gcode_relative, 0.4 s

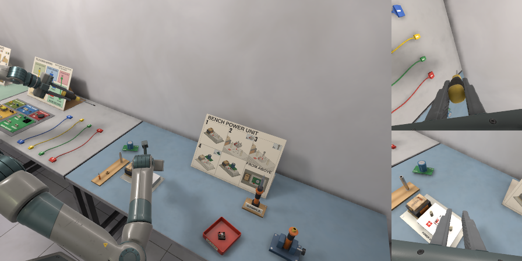R 573 -407 107, 64 29 -71, 41 -91 0, 24. L 701 227 258, 67 -40 -62, 62 -16 77, 29. Base. Camera -144 -922 938, 75 32 -58, 42 -90 5

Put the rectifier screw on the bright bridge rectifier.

T1 G91 G1 X-0.1 Y-0.3 Z0.3 A-0.1 B0.0 C0.0 S24.3
T2 G91 G1 X-0.4 Y-0.6 Z0.4 A0.0 B0.0 C0.0 S18.6
M100 (base) -18.5 -55.3 0.2
